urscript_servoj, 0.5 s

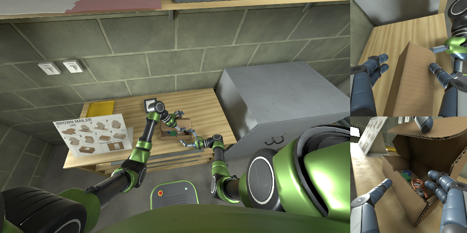R joints 24 -3 68 66 -102 -40, 468 -140 79, 66 74 -10, 73 -61 30, 72, tips 0 -44 145, 12 48 146, -12 42 146. L joints -23 17 86 45 -108 14, 526 -128 197, 28 -69 -66, -94 -4 -35, 87, tips 0 54 145, 12 -50 147, -12 -50 147. Torso joints 752. Base. Head -9 57. Camera 101 -11 925, 54 -8 -84, -15 -99 0
servoj([0.4145, -0.0437, 1.1930, 1.1558, -1.7825, -0.6959]) # right
rq_move(109) # right
set_thumb([0.000, -0.044, 0.145]) # right
set_index([0.012, 0.048, 0.146]) # right
set_middle([-0.012, 0.042, 0.146]) # right
servoj([-0.3997, 0.2994, 1.5063, 0.7781, -1.8829, 0.2510]) # left
rq_move(79) # left
set_thumb([0.000, 0.054, 0.145]) # left
set_index([0.012, -0.050, 0.147]) # left
set_middle([-0.012, -0.050, 0.147]) # left
set_torso([0.752])
set_base([0.000, 0.000, 0.0000])
set_head([-0.1509, 0.9910])

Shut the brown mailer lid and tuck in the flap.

servoj([0.4160, -0.0359, 1.1701, 1.1629, -1.7902, -0.6904]) # right
rq_move(119) # right
set_index([0.012, 0.044, 0.146]) # right
set_middle([-0.012, 0.036, 0.147]) # right
servoj([-0.4051, 0.2811, 1.5481, 0.7677, -1.8726, 0.2549]) # left
rq_move(85) # left
set_thumb([0.000, 0.051, 0.145]) # left
set_index([0.012, -0.051, 0.147]) # left
set_base([0.000, 0.000, 0.0002])
set_head([-0.1492, 0.9908])
